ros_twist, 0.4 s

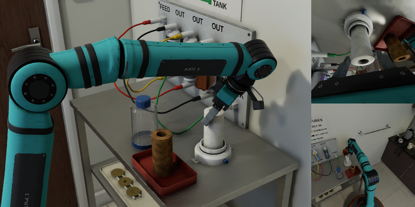R 669 80 142, -35 40 -85, -75 -66 0, 78. Camera 182 -844 719, 29 84 -46, 94 -34 -4

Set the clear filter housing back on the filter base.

twist: {linear: {x: -0.119, y: 0.107, z: 0.121}, angular: {x: -0.24, y: -0.21, z: 0.00}}
gripper: {position: 0.072}
